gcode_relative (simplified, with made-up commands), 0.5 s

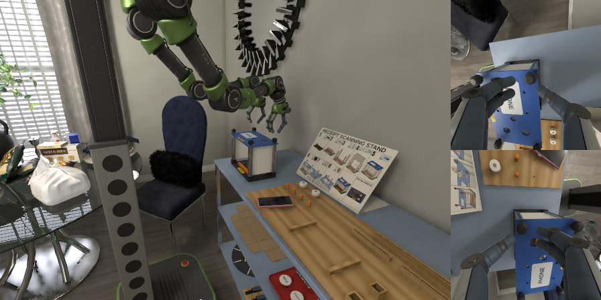R 662 -25 278, -18 0 -98, -98 2 18, 33, tips 0 -26 145, 12 24 146, -12 25 147. L 698 222 277, -18 6 -98, 92 -33 -19, 34, tips 0 26 145, 12 -25 146, -12 -25 147. Base. Camera -80 -914 582, 42 84 -34, 89 -45 -2

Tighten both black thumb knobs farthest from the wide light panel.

T1 G91 G1 X-4.5 Y-0.4 Z2.8 A0.0 B-0.1 C0.0 S33.1
T2 G91 G1 X-4.5 Y-0.4 Z3.0 A0.0 B-0.1 C0.0 S33.1
M100 (base) -95.7 -20.2 1.3
